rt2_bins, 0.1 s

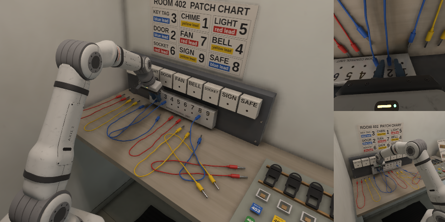R 733 -83 70, 40 -16 -90, 37 93 0, 26. Camera -184 -403 608, 81 23 -53, 29 -96 2

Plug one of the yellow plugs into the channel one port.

0 124 135 134 128 128 129 194
